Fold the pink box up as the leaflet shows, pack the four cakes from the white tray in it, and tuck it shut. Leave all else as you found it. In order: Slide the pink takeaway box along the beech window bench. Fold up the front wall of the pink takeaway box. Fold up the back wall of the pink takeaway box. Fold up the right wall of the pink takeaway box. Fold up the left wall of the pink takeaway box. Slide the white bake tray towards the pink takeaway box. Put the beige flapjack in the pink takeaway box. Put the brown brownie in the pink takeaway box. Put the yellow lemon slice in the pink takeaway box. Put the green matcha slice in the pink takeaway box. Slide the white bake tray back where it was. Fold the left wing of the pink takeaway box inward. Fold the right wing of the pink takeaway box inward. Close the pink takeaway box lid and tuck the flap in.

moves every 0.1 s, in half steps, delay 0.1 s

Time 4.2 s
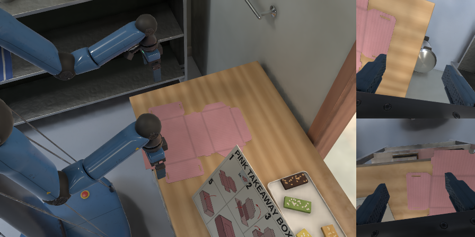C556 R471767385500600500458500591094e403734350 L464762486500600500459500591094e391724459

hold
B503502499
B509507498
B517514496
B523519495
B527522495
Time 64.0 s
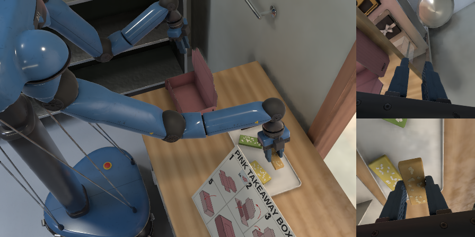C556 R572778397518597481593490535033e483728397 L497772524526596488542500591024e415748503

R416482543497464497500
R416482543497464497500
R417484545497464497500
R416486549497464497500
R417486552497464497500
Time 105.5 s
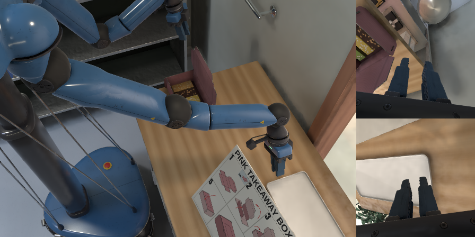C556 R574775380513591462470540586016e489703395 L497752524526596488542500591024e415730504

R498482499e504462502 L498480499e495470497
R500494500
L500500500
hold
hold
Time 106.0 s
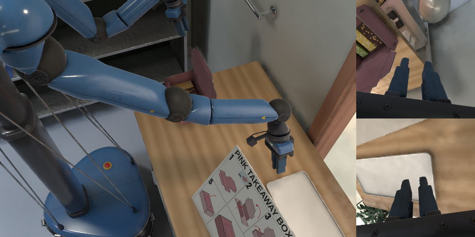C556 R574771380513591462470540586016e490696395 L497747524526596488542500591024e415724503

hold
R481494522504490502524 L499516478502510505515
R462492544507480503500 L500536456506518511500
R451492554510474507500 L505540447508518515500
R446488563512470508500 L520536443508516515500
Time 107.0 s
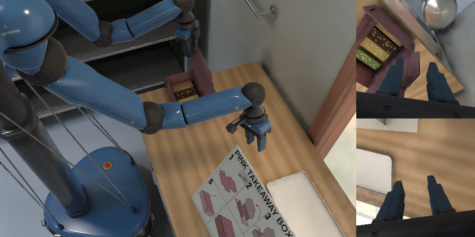C556 R556766403516597481437525574040e468716398 L504758505512599492556500583039e421722496

R436482576514466509500 L497498501
R437482574514468509500
R440484573514468509500
R442484572515466509500
R444486573515466509500
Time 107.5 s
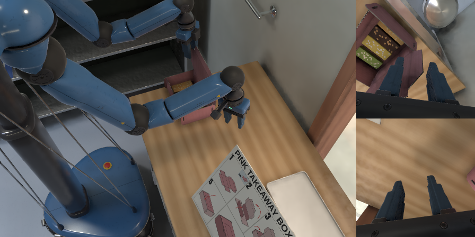C556 R539761423512599498416512553040e458722401 L504757505512599492556500583039e421722496

R449488578514468509500
R455490583512472508500
R463492580509480504500
R474496565505490503500
R483498545
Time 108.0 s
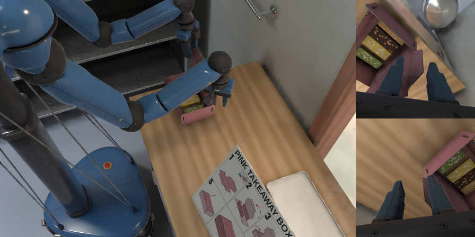C556 R526758445505599512404501529040e454723405 L504757505512599492556500583039e421722496

R490500522
hold
hold
R501498498
hold
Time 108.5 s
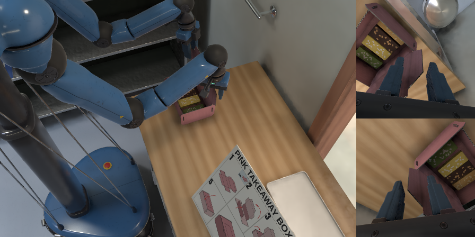C556 R523758451504599513404500528040e454723407 L504757505512599492556500583039e421722496

hold
hold
R502498501
hold
hold
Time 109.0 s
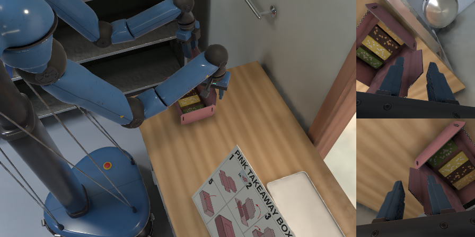C556 R524758451504599513404500528040e454723407 L504757505512599492556500583039e421722496

R498500499500500500460 L500500500499500502460
hold
L500498500500500500500
hold
hold
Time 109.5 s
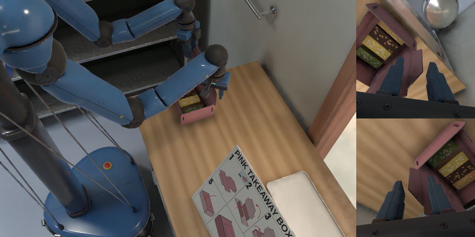C556 R524758451504599513404500528033e454723407 L504757505512599492556500583031e421721496

hold
hold
L498500504
hold
R497500497502512496500 L496502500501488498500
R491500496503528493500 L491502496503472495500
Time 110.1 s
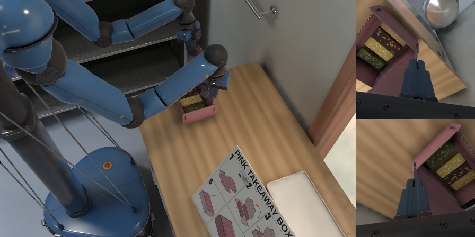C556 R523758451504599513404500527002e454723407 L504757504512599492557500582001e421721496

R486500496503536493500 L489502495503464495500
R486502496505536494500 L488502492503464495500
R487502499506536492500 L488504492502464492500
R487502499506536492500 L490504493502464492500
R487504499506536492500 L490504493502464492500
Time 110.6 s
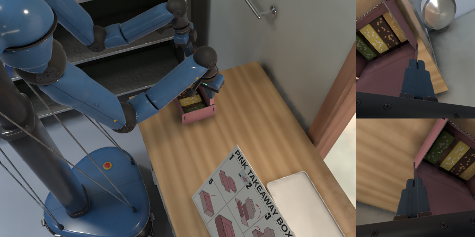C556 R520758451514598514416504555001e446726405 L502758502521598498530496595001e414725493

R487504500509536491500 L490506493500464491500
R487504500510536489500 L488506492499464488500
R487506500510534489500 L486506491499466488500
R487506500511532490500 L487508490500468487500
R485508500512532488500 L487508490499468484500
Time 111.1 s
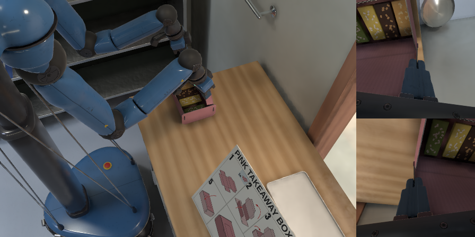C556 R517759451529595515439506579001e437730401 L499759500532595506497495600001e405729490

R483508499513530486500 L487510490497468483500
R483510499516528485500 L485512491498470481500
R481514498517526482500 L483514490499474478500
R481516498516522479500 L483516490501478474500
R479518497517518477500 L482518492502482472500
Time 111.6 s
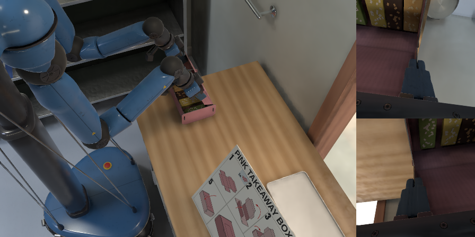C556 R512761451547586517464501593001e424732393 L496761497547587517468499595001e391732488

R480520495518514475500 L480520491503486470500
R480522495517508473500 L480522491504490469500
R481524493513506471500 L481524493506494468500
R484524492512502470500 L482524496510498469500
R484526492510498469500 L482526496512500470500
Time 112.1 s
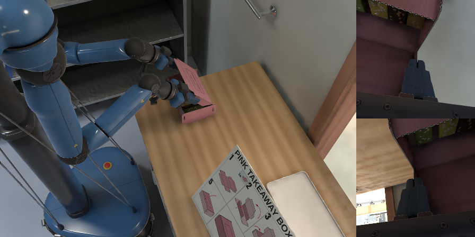C556 R507766450571566523475493596001e409732380 L491765495570567527459507591001e371733489

R486526491508498468500 L484526497513502471500
R488526492506496468500 L486526498515504472500
R492524494504496473500 L489524499515504476500
R494518495503498479500 L491518500510504483500
R495512497501498489500 L494512499504502491500
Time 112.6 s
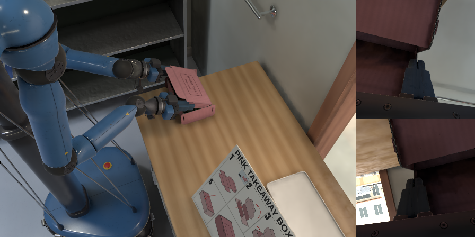C556 R504772448587540530470494595001e403731371 L487771494586540532463505593001e361731492

hold
hold
L498502499499500502540
L496502498499500502540
L496502498499500502540
L496500498499500502540
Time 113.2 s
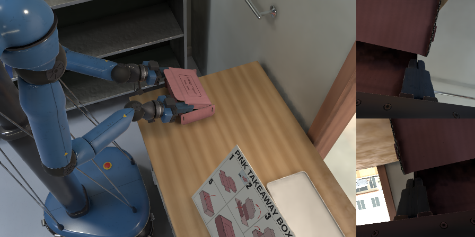C556 R503773448588535531468496595001e403730370 L487773494588535532464505593001e360731492

L495500497499500502540
L487496499499500502540
L460486501499502502540
L433476506498504504540
L421472527496506509540
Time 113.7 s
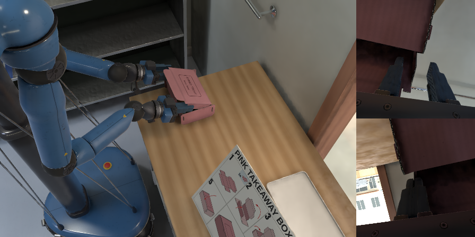C556 R503773448588535531468496595001e403730370 L482771493588536532464505593043e355730494

L426472545494508513536
L454472543494508513500
L480470528494508513500
L493470521493510515500
L502468514492512518500
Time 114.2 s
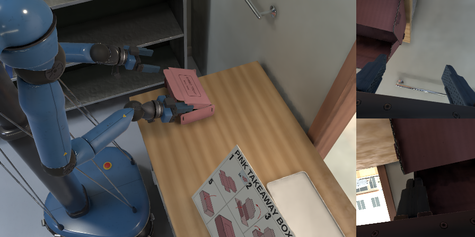C556 R503773448588535531468496595001e403730370 L466763502585547524470506595093e338724488

L520464505490516522500
L539464492488520525500
L554474479487520527500
L568484468487520529500
L578496461487520529500
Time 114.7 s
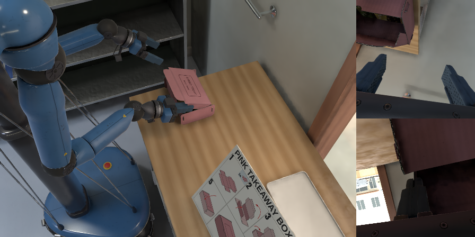C556 R503773448588535531468496595001e403730370 L473755502575566506483511598093e352729483

L582506456487520527500
L584512453487518527500
L583516450487518527500
L582522447486518526500
L580528447486518525500
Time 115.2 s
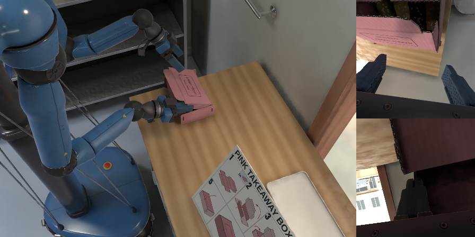C556 R503773448588535531468496595001e403730370 L496757490555582485497520598093e388732489

L574534444488518525500
L565544440488518525500
L555554439488518525500
L535558448490514522500
L512552466494508513500
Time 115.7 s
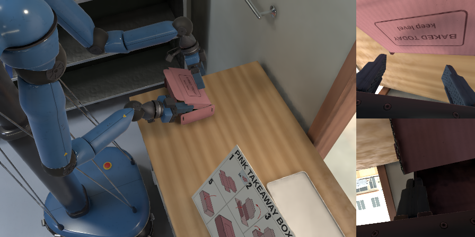C556 R503773448588535531468496595001e403730370 L515768473528590467508532594093e419723490

L495540482
L494520493498500499500
hold
L496504498499500502500
hold
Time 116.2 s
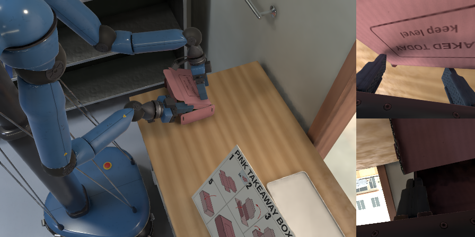C556 R503773448588535531468496595001e403730370 L516775468522590463510536593093e423721489

L498504499
hold
R500500500500500500500
hold
hold
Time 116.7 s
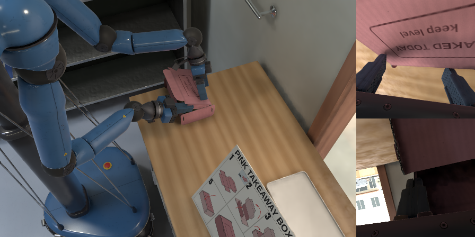C556 R503773448588535531468496595001e402730370 L516776468521590463510535593093e424721489

hold
R500500500500500500521
hold
hold
hold
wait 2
